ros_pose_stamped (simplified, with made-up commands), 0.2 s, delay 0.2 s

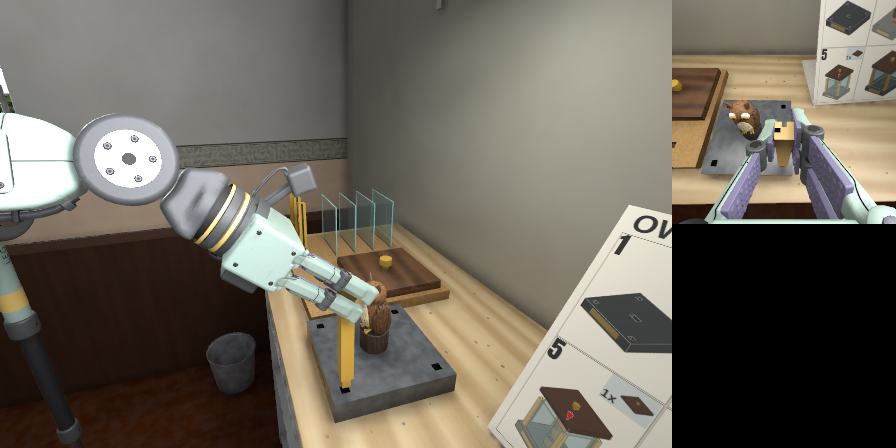R 758 -212 171, 76 13 -64, 17 -99 0, 15. Base. Camera 705 -533 378, 11 93 -35, 99 -12 -1
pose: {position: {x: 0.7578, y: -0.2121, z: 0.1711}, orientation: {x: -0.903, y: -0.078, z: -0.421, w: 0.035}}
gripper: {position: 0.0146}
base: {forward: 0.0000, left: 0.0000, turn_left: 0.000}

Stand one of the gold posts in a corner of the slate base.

pose: {position: {x: 0.7567, y: -0.2115, z: 0.1671}, orientation: {x: -0.903, y: -0.078, z: -0.421, w: 0.035}}
gripper: {position: 0.0072}
